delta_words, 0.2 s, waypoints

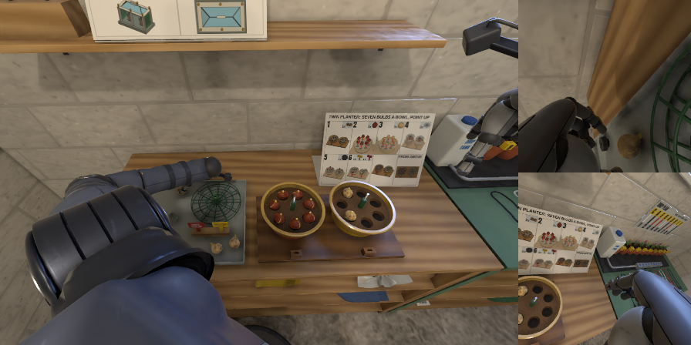R 364 236 269, 0 100 0, 68 0 73, 96, tips 15 -12 123, 21 106 124, 4 106 125, -13 107 122, -28 104 102. L -313 641 526, -65 72 -25, 36 0 -93, 31, tips 15 -15 124, 15 -79 125, 7 -43 74, -9 -40 66, -21 -39 59. Base. Head 43 47. Camera 698, 0 74 68, 100 0 0

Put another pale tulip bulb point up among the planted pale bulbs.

R right 0 L right 2 down 22 tipaway 0 close 1t500500500i500500500m500500498r500500500l500500500 B500500500 E499500
